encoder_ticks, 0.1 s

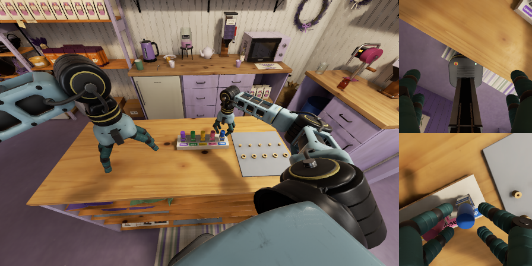R joints 40 64 -41 86 -109 90 -21, 472 -427 109, 0 0 -100, -83 -56 0, 32, tips 19 -24 131, 19 24 131, -19 24 131, -19 -24 131. L joints 104 18 -86 96 -76 97 -10, 409 8 313, 0 0 -100, 0 -100 0, 112, tips 19 66 131, 19 -66 131, -19 -66 131, -19 66 131. Torso joints 834. Head -33 47. Camera 112 -37 637, 57 -37 -73, -54 -84 0
2504,2780,1577,3029,805,3076,1812,32,19,-24,131,19,24,131,-19,24,131,-19,-24,131,3229,2251,1069,3142,1183,3150,1929,112,19,66,131,19,-66,131,-19,-66,131,-19,66,131,834,1673,2583

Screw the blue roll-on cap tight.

2523,2789,1547,3029,818,3064,1389,32,19,-24,131,19,24,131,-19,24,131,-19,-25,131,3229,2251,1069,3142,1183,3150,1929,112,19,66,131,19,-66,131,-19,-66,131,-19,66,131,834,1674,2583
